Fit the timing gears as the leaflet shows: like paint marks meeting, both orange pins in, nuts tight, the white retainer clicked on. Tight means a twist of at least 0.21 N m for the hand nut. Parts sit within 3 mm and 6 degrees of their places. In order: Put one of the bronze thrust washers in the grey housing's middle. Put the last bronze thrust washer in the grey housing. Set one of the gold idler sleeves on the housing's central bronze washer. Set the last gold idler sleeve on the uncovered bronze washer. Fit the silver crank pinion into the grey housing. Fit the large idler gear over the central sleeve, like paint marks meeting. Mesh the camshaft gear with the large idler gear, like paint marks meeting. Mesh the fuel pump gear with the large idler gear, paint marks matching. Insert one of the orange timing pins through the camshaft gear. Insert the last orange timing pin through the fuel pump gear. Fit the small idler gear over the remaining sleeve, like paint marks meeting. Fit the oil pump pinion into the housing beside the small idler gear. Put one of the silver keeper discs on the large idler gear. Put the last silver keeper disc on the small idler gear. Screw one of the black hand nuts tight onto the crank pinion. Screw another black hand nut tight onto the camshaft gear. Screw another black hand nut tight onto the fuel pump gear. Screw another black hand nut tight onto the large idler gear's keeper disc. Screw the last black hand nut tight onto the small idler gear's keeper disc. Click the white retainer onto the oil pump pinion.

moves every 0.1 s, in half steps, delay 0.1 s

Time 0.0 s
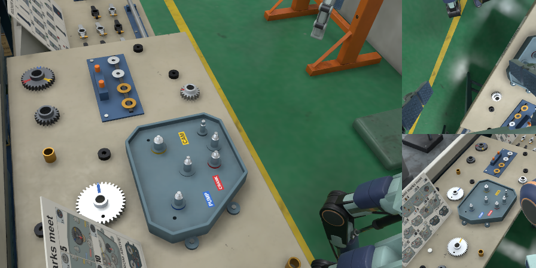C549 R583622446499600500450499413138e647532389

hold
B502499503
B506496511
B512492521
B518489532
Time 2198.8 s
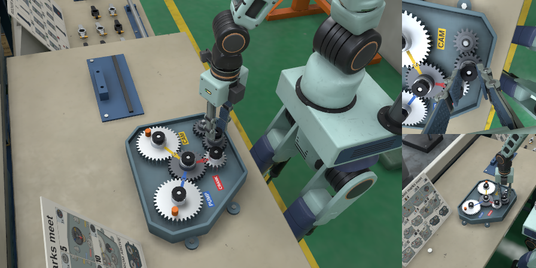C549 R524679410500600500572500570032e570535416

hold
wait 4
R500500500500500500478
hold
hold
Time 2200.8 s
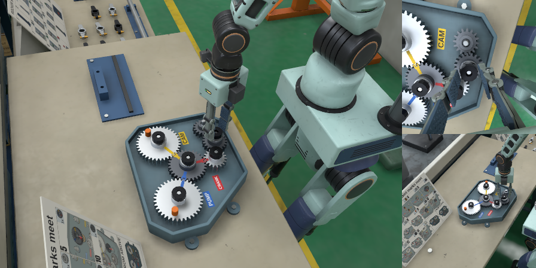C549 R524679410500600500572500570042e570535416

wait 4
R500500500500500500478
hold
hold
hold
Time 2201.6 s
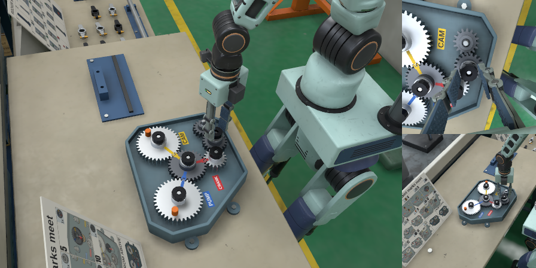C549 R524679410500600500572500570033e570535416

hold
hold
hold
hold
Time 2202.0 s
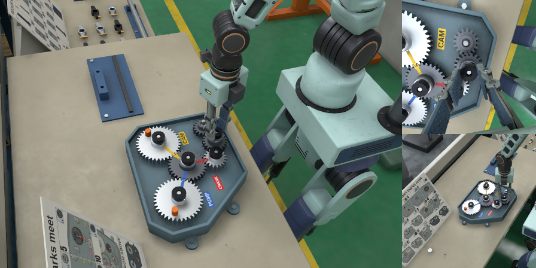C549 R524679410500600500572500570031e570535416

hold
hold
hold
R500500500500500500515
R500500500500500500509
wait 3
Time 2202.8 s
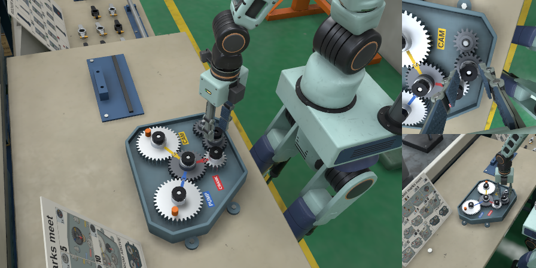C549 R524679410500600500572500570041e570535416

hold
hold
hold
R500500500500500500478
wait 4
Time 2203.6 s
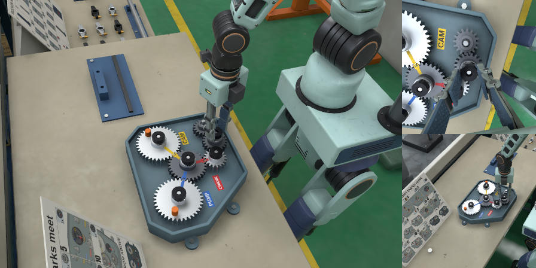C549 R524679410500600500572500570032e570535417

hold
hold
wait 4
R500500500500500500514
R500500500500500500509
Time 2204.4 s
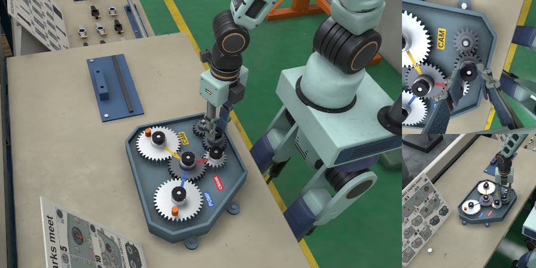C549 R524679410500600500572500570031e570535416

hold
hold
hold
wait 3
R500500500500500500478
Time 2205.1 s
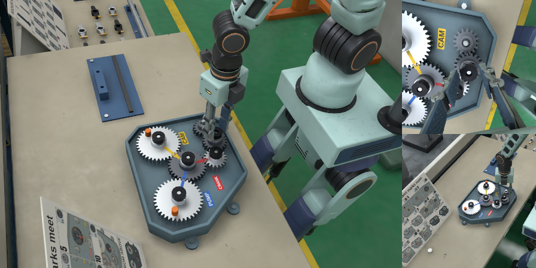C549 R524679410500600500572500570041e570535416

hold
hold
hold
hold
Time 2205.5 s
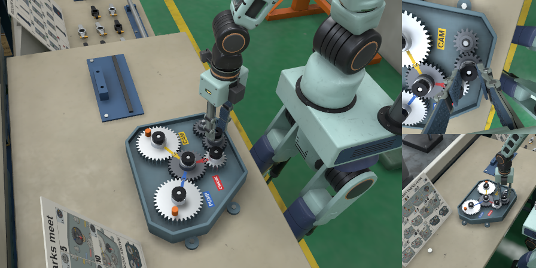C549 R524679410500600500572500570032e570535416

hold
hold
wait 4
R500500500500500500514
R500500500500500500509
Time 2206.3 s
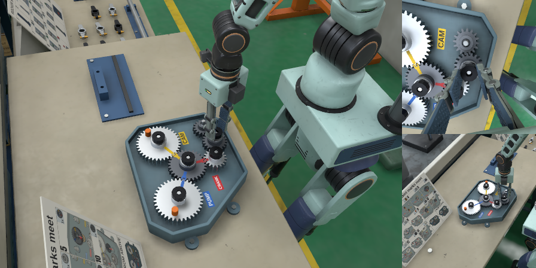C549 R524679410500600500572500570032e570535416

hold
hold
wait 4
R500500500500500500478
hold
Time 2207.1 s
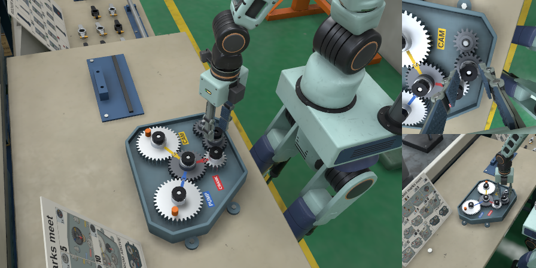C549 R524679410500600500572500570040e570535416

hold
hold
hold
hold
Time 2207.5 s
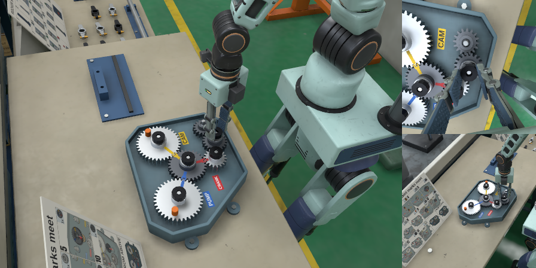C549 R524679410500600500572500570031e570535416

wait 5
R500500500500500500514
R500500500500500500509
hold
hold
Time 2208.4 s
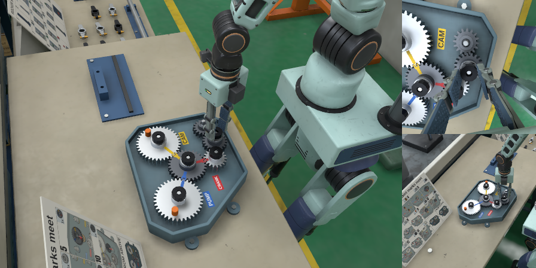C549 R524679410500600500572500570037e570535416

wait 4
R500500500500500500478
hold
hold
hold
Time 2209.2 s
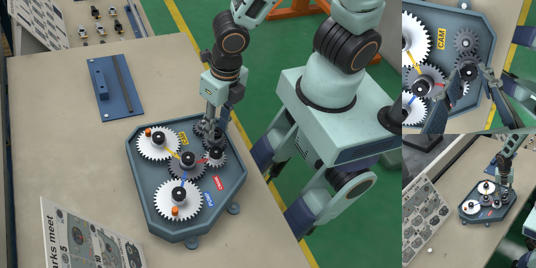C549 R524679410500600500572500570033e570535416

hold
hold
hold
hold
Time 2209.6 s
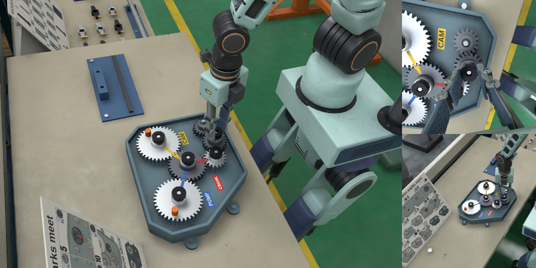C549 R524679410500600500572500570031e570535416

hold
hold
hold
R500500500500500500515
R500500500500500500509
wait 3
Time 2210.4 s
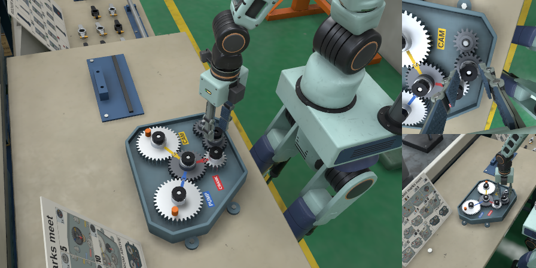C549 R524679410500600500572500570041e570535416

hold
hold
hold
R500500500500500500478
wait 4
